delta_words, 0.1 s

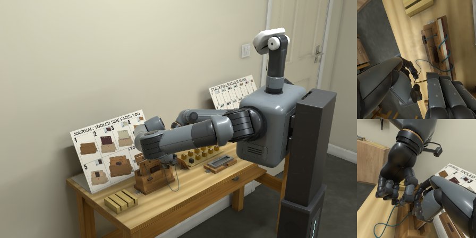R -66 911 1697, -11 92 -38, -91 -25 -33, 0, tips 17 39 107, 24 50 109, 6 45 64, -14 43 57. L -20 914 1674, 48 58 66, 2 -76 65, 5, tips 17 -31 107, 25 -61 109, 6 -44 75, -13 -40 67. Base. Camera 1058, 0 39 92, 100 -1 0

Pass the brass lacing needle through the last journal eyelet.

R right 0t502506497i499492494m500500500r500500500 L down 1 away 2 tipaway 0 open 1t500500500i500501500m500500499r500500500 B500500500
